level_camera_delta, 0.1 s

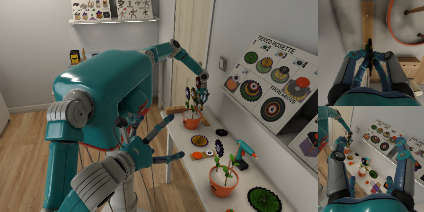R 6 376 460, 60 7 80, 73 37 -58, 126, tips 0 -73 123, 72 0 123, 0 72 123, -72 0 123. L 313 821 1399, 2 100 -1, -50 0 -87, 11, tips 0 12 123, 13 0 122, 0 -13 123, -13 0 122. Base. Camera 953, 1 52 85, 100 -1 0

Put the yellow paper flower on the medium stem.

R500500500 L500499499500500500489t500493497i489500495m500511494r510500494 B500500500
